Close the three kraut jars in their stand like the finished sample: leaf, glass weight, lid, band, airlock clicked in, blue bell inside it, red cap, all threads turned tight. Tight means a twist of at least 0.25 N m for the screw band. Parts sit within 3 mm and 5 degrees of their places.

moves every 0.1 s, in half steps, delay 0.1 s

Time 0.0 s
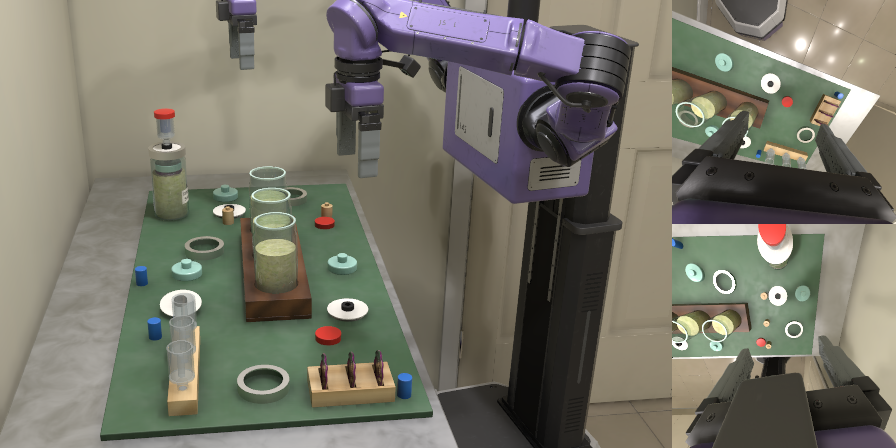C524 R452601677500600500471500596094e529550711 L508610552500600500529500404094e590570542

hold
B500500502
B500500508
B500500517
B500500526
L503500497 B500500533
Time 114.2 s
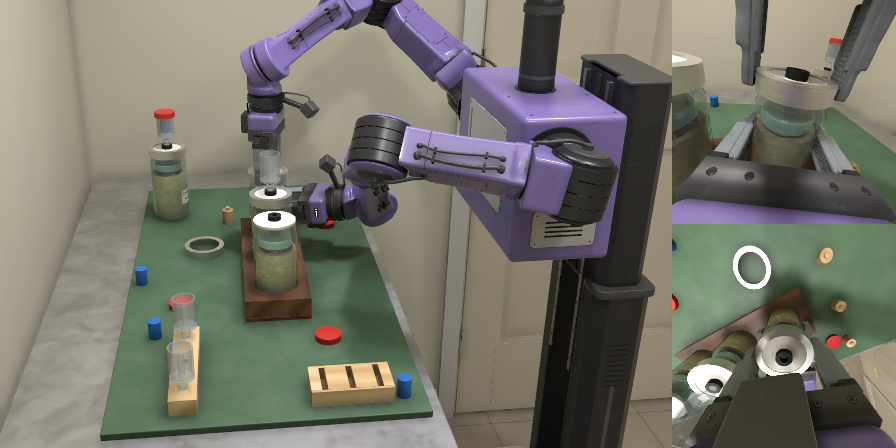C524 R468644629500600500496500600074e520572693 L465659630402510518518500598073e518603552

R500500500500376500500e486542522
R499500498500376500500
R499500498500376500500e487540515
R499500498500378500500
R501500497500376500500e489536514
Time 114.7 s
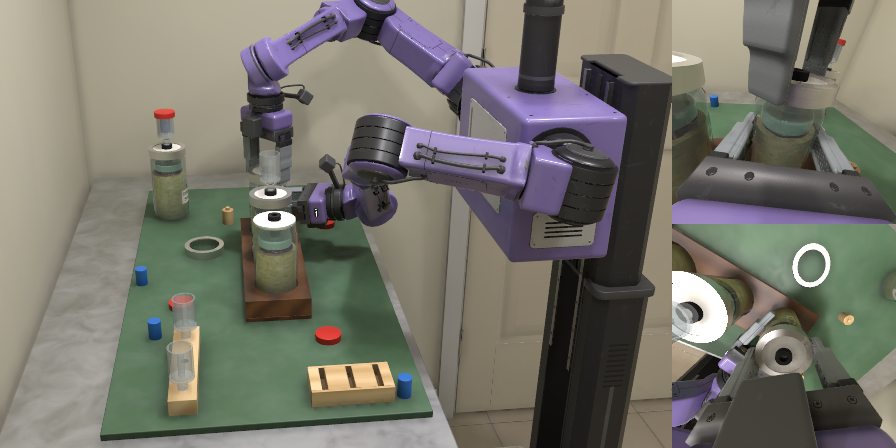C524 R468644629500600500415500552074e517581697 L465659630402510518518500598073e518603552

R501500497500376500500
R501500497500376500500e490536511
R501500497500376500500
R501500497500376500500
R501500497500376500500e492532506
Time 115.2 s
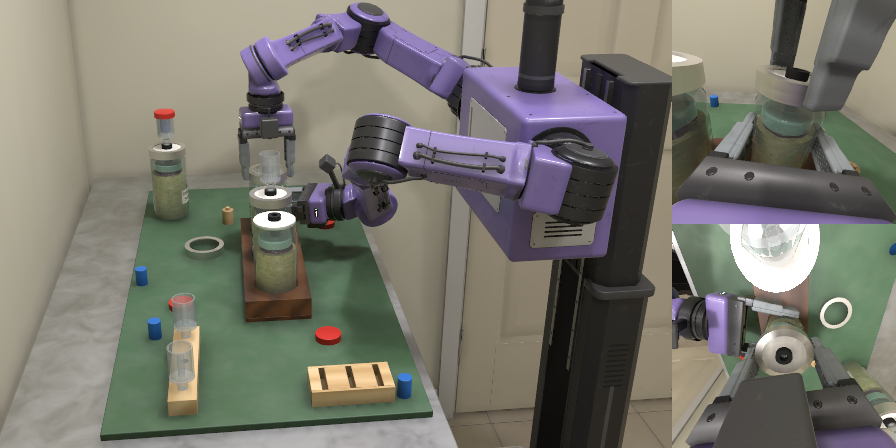C524 R468644629500600500409500458074e515588699 L465659630402510518518500598073e518603552

R501500497500376500500
R501500497500376500500e492538506
R502500499500376500500
R502500499498376501500
R502500499500380500500e492534502
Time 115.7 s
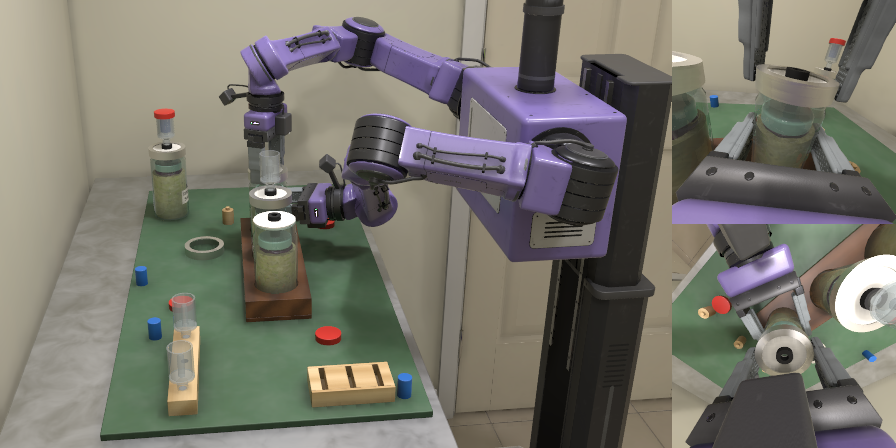C524 R468644629500600500485500401074e513596700 L465659630402510518518500598073e518603552

R501500497500398500500
R501500497500420500513
R502500499500452500500
hold
hold
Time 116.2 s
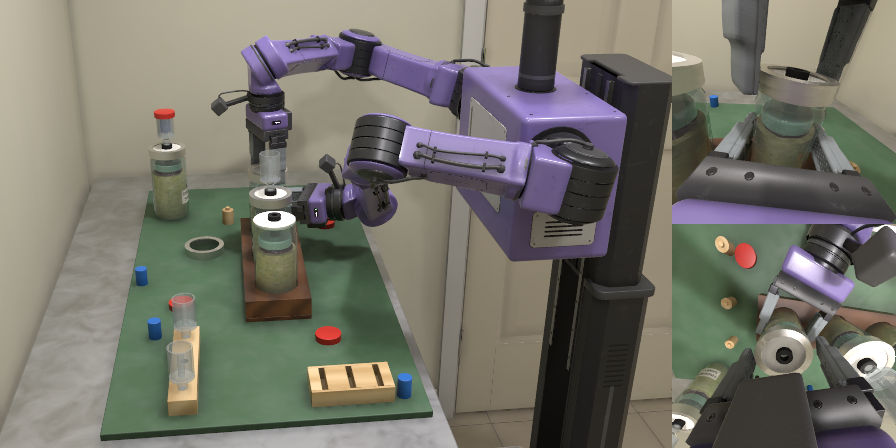C524 R468644629500600500549500413087e512600700 L465659630402510518518500598073e518603552

hold
hold
R499500498500524500500
R499500498500550500500
R500500500500584500500
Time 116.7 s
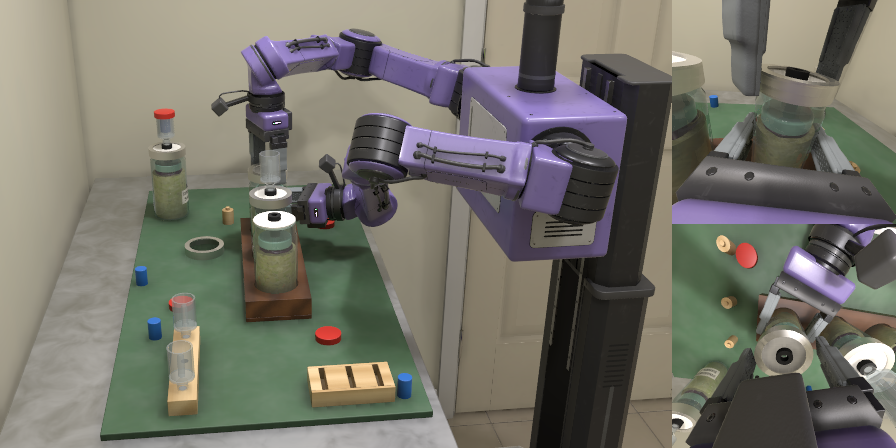C524 R468644629500600500537500407087e512599699 L465659630402510518518500598073e518603552

R500500500498606501500e507476501
R500500500498622501500
R498500501500626500500e506476499
R498500501500626500500
R500500500500626500500
